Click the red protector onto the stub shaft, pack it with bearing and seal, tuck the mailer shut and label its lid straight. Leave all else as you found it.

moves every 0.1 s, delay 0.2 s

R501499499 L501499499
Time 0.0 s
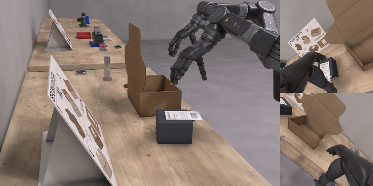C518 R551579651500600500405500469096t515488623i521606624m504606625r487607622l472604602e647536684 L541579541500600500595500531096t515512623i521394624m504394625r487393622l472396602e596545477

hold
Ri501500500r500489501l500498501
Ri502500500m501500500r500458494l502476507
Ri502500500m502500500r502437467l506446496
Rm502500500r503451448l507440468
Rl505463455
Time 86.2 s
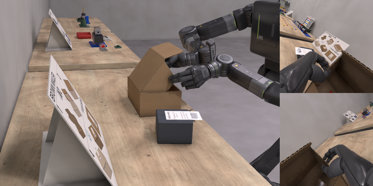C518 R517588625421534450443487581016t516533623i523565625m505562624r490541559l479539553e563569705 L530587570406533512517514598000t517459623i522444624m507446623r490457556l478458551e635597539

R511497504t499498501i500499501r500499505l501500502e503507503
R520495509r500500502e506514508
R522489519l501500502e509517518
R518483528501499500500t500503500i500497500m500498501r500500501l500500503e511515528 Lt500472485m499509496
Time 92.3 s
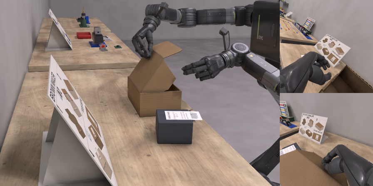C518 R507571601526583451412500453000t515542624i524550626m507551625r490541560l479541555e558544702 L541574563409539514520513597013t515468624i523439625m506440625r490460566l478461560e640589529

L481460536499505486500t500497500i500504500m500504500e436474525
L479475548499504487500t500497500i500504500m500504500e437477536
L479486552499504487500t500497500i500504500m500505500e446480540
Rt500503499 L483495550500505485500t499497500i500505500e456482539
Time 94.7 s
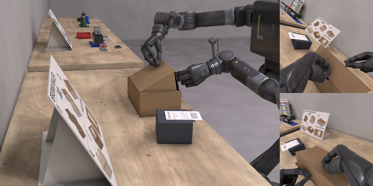C518 R516580603526583451412500453000t515542624i524550626m506551625r490541560l479541555e559549710 L534593595415538536539500592000t515460623i523451624m505451625r490459560l478460555e630595541

R510516502t503528486i496486493m498486492r500500499l500500499 L527482467t500509501i502490501m500488501r500501503l501501503e526480466
R509519502t505532483i495484492m498484491r500501498l500500498 L522482453t500512501i501486501m501484501r500502504l500501504e535471459
R508518501l500501498 L519483451t500510501i500488500m500488501r500501503l500501503e539467460
R507518501t504528484i494486493m498485491r499501497l500501498 L516485457r500500502e536468467
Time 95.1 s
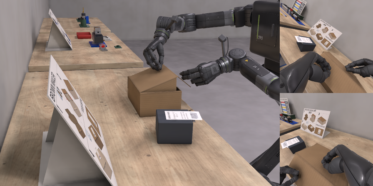C518 R519585604526583451412500453000t515545623i525549625m507550625r490541560l478541555e560552712 L544588590415538536539500592001t515462623i524446625m506446625r490459562l479460556e637592533

R505516502t504527485l500501498 L512488468i499498500l500500501e528474476
R503513502t504526485 L506493484r500499501e515485487
R502511502t505527485i495484492
R502510502t503520490i496488494m499489494r500501498l500501498
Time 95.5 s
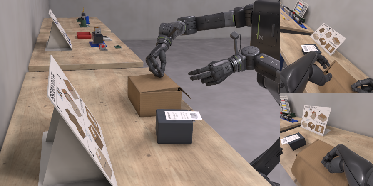C518 R521592604526583451412500453000t515548622i524549625m506550625r490543557l478542552e561555713 L550583572415538536539500592022t515472624i524435626m507435626r490460565l479461559e650580520

R501509502t502511494i498493497m499494497
Rt500502498i500497499m498499500r500501498l500501498
R502508500t499497500i502498500m498502502r500501499l501500500
Rt500497500m500502502r500499502l501499502
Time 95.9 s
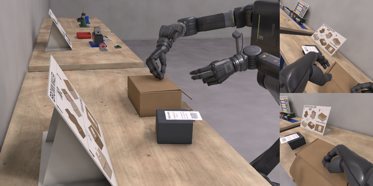C518 R522594604526583450412499453000t516546623i522552626m507549624r490543555l478543550e561556713 L551582571415538536539500592022t515472624i524435626m507435626r490459566l478461559e651579519

Rr500499504l501498504 L500499501
Rr500498504
R501503503r500499503l501499503
R500494502m499503503
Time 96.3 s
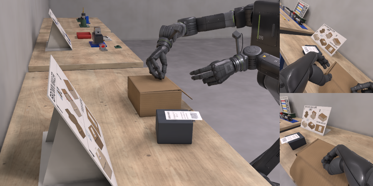C518 R522594604526583450412499452000t516544622i525551626m505549623r490543557l478542551e561556713 L551582571415538536539500592022t515472624i524435626m507435626r490459566l478461559e651579519

R497484501m499502502r500500501
R493473500r500500501e496483496
R490467499
R487468498500501500500
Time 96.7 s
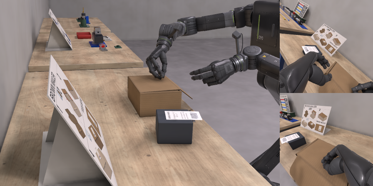C518 R521592604527583451412500453000t515543622i525551626m504551625r490542560l479541554e560555713 L551583571415538536539500592022t515472624i524435626m507435626r490459566l478461559e651579519

R485471497
R482473496m501500500
R483477496i500499499
R485482497
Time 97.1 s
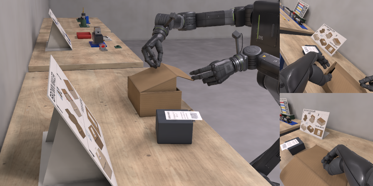C518 R516580603526583451412500453000t515543622i525551626m504551625r490542560l479541554e559549710 L551582571415538536539500592022t515472624i524435626m507435626r490459566l478461559e651579519

R491489499m500499500
R496494500i499499500
Rt501501500
hold
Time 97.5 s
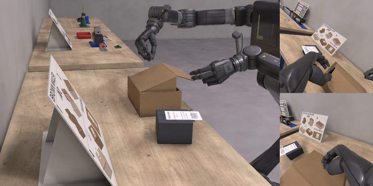C518 R510573601527583451412500453000t515543622i525551625m505551625r490542560l479541554e558545705 L551582570415538536539500592022t515472624i524435626m507435626r490459566l478461559e651579519

Ri499498499
R502499504499499501500
R505496513498498504500t501496501i501504501m500504500r500499502l500500501
R508493523497498508500t500488501i501508500m500511500r500498503l500500502
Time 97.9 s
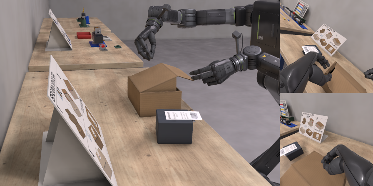C518 R509572601526583451412500453000t515543622i524551626m505551626r490542560l479541554e558545704 L551582571415538536539500592022t515472624i524435626m507435626r490459566l478461559e651579519

R513491534495496513500t500484501i501513500m501513500r500499505l500500503
R517492539494495516500i500513500m501511500l500500502e512506553
R519497538493494517500i499509500r500500502l500500502e516508553
R520503534493494517500r500500501
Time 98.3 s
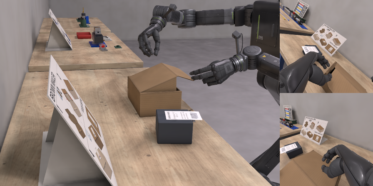C518 R513570611517583448415486450016t515531623i525561626m506562625r490540564l478541557e560547716 L551582570415538536539500592022t515472624i524435626m507435626r490459566l478461559e651579519

R519507529493494517500t500500501i499500500l500499501
R519509526493494517500
R519510524493494517500
R519511522493494518500l501499501
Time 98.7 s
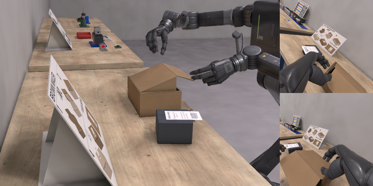C518 R520571624501581441426461446024t515527624i524566626m506566625r490540566l478540559e567551735 L551582571415538536539500592022t515472624i524435626m507435626r490459566l478461559e651579519

R518511518493494518500
R517512514493493517500
R515512510493493517500
R514512507493494517500
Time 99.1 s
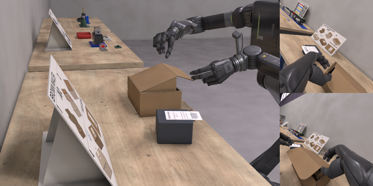C518 R527576632486573433443439445024t515528624i524566626m506566625r490540566l479539559e577558748 L551582571415538536539500592022t515472624i524435626m507435626r490459566l478461559e651579519

R514513505493494517500
R513513504493494517500
R512513504493494517500
R513513504493494518500
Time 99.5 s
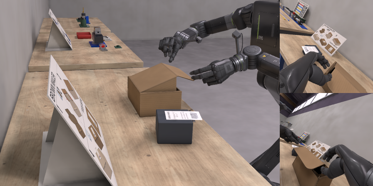C518 R532580634476562425465423447024t515528624i524566626m506566625r490540566l479539560e584566753 L551582571415538536539500592022t515472624i524435626m507435626r490459566l478461559e651579519

R513513503493495517500
R512514503493494517500
R512513503493494517500
R511513502493494517500t500501500m500499500
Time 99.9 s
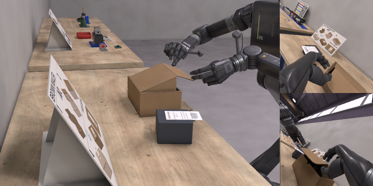C518 R537585635468548418490412453024t515528624i524566626m506566625r490540566l479539560e589572754 L551582571415538536539500592022t515472624i524435626m507435626r490459566l478461559e651579519

R509511497494495515500
R505507491496496511500i500498500
R501501483498498506500t500501500m500499500
R497497479
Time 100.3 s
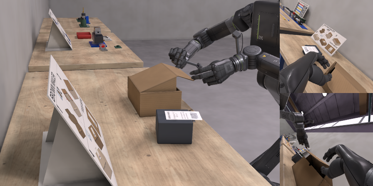C518 R541590635465533412513409461022t515528624i524566626m506565625r490540566l479539560e590577752 L551582571415538536539500592022t515472624i524435626m507435626r490459566l478461559e651579519

R495496479
R496496483
R498498490
hold
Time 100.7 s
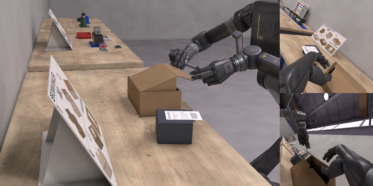C518 R539589627465531411517409462020t515529624i524564626m506564625r490540566l479539560e587581746 L551582571415538536539500592022t515472624i524435626m507435626r490459566l478461559e651579519

hold
Rt500503500i500495500m500497500
Rt500505500i500493500m500495500
Ri500493499m500495500
Rt500505500i500493499m500495500
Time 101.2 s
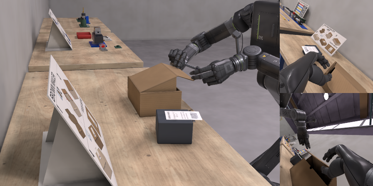C518 R539589625465531411517409462019t515530624i524563626m506564625r490540566l479539560e586581744 L551582571415538536539500592022t515472624i524435626m507435626r490459566l478461559e651579519

Rt500504500i500494500m500495500
Rt500505500i500495500m500495500
Rt499500500i500500499m500495500
Rt500502499i499498499m500499499
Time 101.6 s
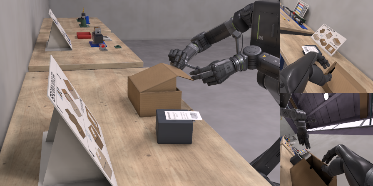C518 R539589625465531412517409462006t515535625i524554626m506557626r490540566l479539560e586581744 L551582571415538536539500592022t515472624i524435626m507435626r490459566l478461559e651579519

Rt500509497i499494498m500498498r500500499l500500499
Rt501516495i498491498m500495497r500500497l500500497
R500497500t502519494i498490497m500493497l501500497 L501497501t500497500i500505500m500504500
R497491499500500498500r500500497 L502489502499500499500t500495500i500506500m500506500
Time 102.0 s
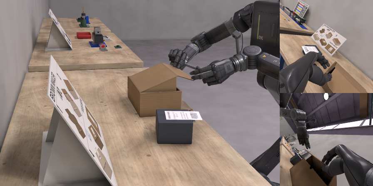C518 R539589625465531411517409462003t515535625i524553626m506554625r490540566l479539559e586581744 L551582571415538536539500592022t515472624i524435626m507435626r490459566l478461559e651579519

R494484498501500497500i497491496r500500497l501501498 L502480503499500498500i500507500m500506500
R490480497t501518493l500500498 L501474505499500497500t500496500i500507500m500506500
R488480497500500500500r500500497l500500498 L499472509499500497500t499496500i500507500m500506500
R486483496499500505500i498490496r500500497l500500498 L495477516499500496500t499496500i500507499m500506499e468499508
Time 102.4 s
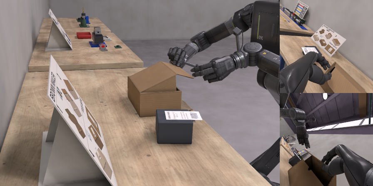C518 R538586625466531411515409462001t516537625i524552626m507553625r490540562l479539556e585580744 L551579571415539536539500592013t516468624i524441626m507440626r490459566l478461559e650578519

R484488496498501511500 L491482521498500496500t500495500m500506499
R485494496497501515500t501516494r500501498l500501498 L487487524498500496500t500495500m500504500
R487499497497500517500 L486491526499500497500t500495500
R489503497497500518500 L485492526499500497500t500495500
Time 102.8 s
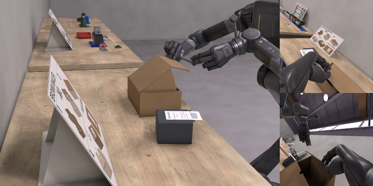C518 R533579624464528411521409464001t516537624i524553626m507553625r490540559l479540553e581577741 L550569577417544535539500592000t515463624i524449625m507447625r490459566l478461559e638577522

R491505497497501518500t501517494r500501499l500501499 L485494525499500497500t500495498i499503499m499503498e465500522
R492507498496501518500 L484499521499500497500t501489496i498505498m499506497r500500498l501500498
R493507498496500517500 L483504517499500498500t501491497m499505498r500500497
R495507498498500513500m499495497r499501499l500501499 L482508513499500498500t501497499i499502500m500502500l501500497
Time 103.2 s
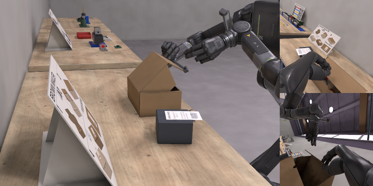C518 R528579623459514410542415468001t516537624i525553626m507553625r490541558l479541552e579580736 L544567588419549534539500592000t515459625i524449625m506449625r490459566l478461559e622579532

R496504498499501509500 L482510510499500498500m500501499r500500497
R498502499500501506500 L484510508i500502499r500500497l500500498
L487508506500500499500r499499498l500499498
L493505504
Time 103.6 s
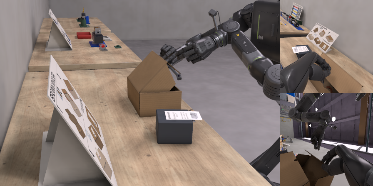C518 R526581623458502409557423471000t516537624i525553626m506553624r490542556l478542551e578582731 L537570594421552533539500592000t515459624i523450626m506450625r490460563l479461557e616580538

hold
hold
hold
hold
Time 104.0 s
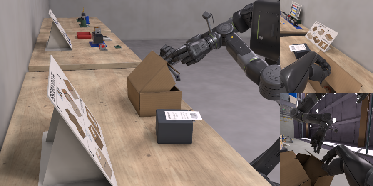C518 R525581623458501409559424472000t516537624i525553626m506553624r490542556l478542551e578582730 L533572595422553533539500592000t515459624i524450625m506450625r490459560l479460555e614581541

L501499499
L501499498
hold
Ri496489495m500496498r500501499
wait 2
L498503499
L495506499499500500500
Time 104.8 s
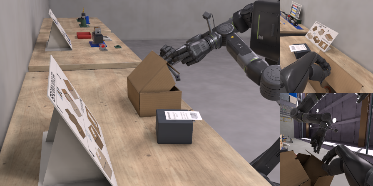C518 R525581623458501409559424471001t516538624i524553626m506553624r490543556l478542550e578582730 L533572595422553533539500592000t515459624i524450625m506450625r490459560l479460555e614581540

L493507498e500499499
Rt500512496i498491497m499497499 L495505499
Rt500504499i500497499m500499500 L497503498
Rt500499500i500501500m500501500
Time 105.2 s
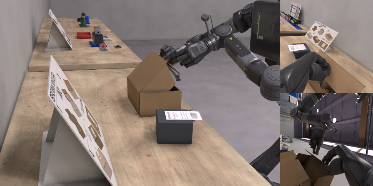C518 R525581623458501409559424471001t516538624i523553626m506553624r490543556l478542550e578582731 L531575595422553533539500592000t515459624i524450625m506450625r490459560l479460555e614582540

Rt500499500
Rt500498500i499502500m500502500 L501499500t500496499
Rt500498500i499502500m500503500
Rt500495500i500507499m500507500r500499501l500499501
Rt500496500i500509499r500499502l501497503
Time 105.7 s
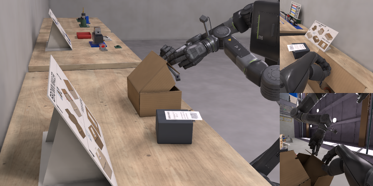C518 R525581623457502410559424471005t516536624i523556626m506555625r490543556l478542550e578582731 L530576594422553533539500592000t515459624i524450625m506450625r490459560l479460555e615582540

Ri501506500r500498506l500499504
Rt499499500i500501500m500502501r500499504l501499506
R501499501i500498500
R503501508r500500505l501499504
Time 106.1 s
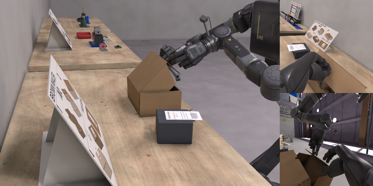C518 R525581623457502410559424471017t516531624i523564625m506561625r490541559l478540553e578582731 L530575594422553533539500592000t515459624i524450625m506450624r490459560l479460555e614582540

R504503517
R506504526500500499500
R507503529500501497500t500503500i500497500m500497500l500500501
R505496521502502492500t500505500i500495500m500495500r500500501 L500504500501500502500
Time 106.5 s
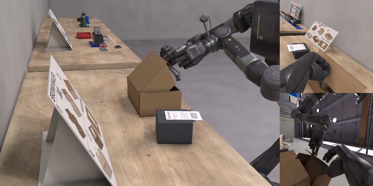C518 R526582626457502410559424471017t515531624i523562625m506562625r490540564l479539559e579582733 L530575594422553533539500592000t515459624i524450625m506451624r490459560l479460555e614582540

R501489507504504486500t500505500i500495500m500495500 L499508499502500504500
R497484498505505483500t500505500i500495500m500494500 L499512498503500506500
R496483496505505482500t500505500i500495500m500494500 L499512498503500506500
R496483496505505482500t500505500i500494500m500494500 L499512499502500506500
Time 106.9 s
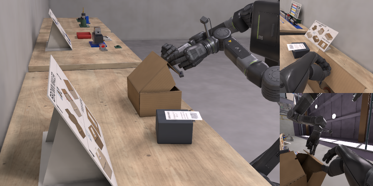C518 R527582634455509411549419467008t515535624i523558626m506558626r490540566l479539560e583580742 L530577595420551533539500592000t515459624i524450625m506451624r490459560l479460555e616583540

R497483496505505482500t500505500i500495500 L500512500502500506500
R496483496505505483500t500504499i500497499m500497499 L501512500502500505500
R496483496505505483500t501509497i499495498m499495498r500500498l500500498 L502510500502500504500
R496483495505505482500r500500497l501500497 L500506500e504502498
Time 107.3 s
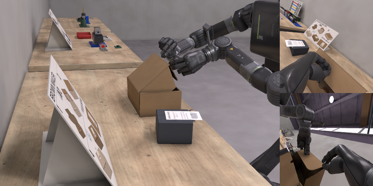C518 R525576633453526416525412459000t515541625i524552626m506552626r490540566l479539560e584575746 L530581594417543535539500592000t515459624i524450625m506451624r490459560l479460555e620587539

R495484495505505482500t500504499i500498500m500498499r500500497
R495484496505505482500i500498499r500500497l501500497
R494483496505505482500 L499501500
R494484493505505483500i499498499r500501499l500501499
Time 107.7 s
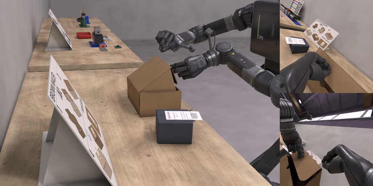C518 R524570631457543421499412452000t515542624i524551626m506550625r490540563l479539557e582570747 L531584594415539535538500592000t515459624i524451625m506451624r490459560l479460555e623588539

R493485489506505483500
R491485484506505482500
R488485480505505482500
R487488475505505482500e479481474
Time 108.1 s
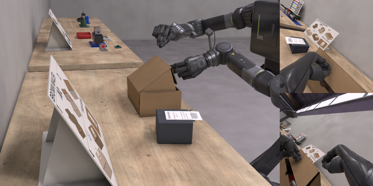C518 R521565629464558427475419447000t515542624i524551625m506551626r490541561l479540555e577561746 L531584594415539535538500592000t515459624i524451625m506451624r490459560l479460555e623588539

R486491472505505483500
R487495473506505482500
R489498478506505483500
R492503482505505483500
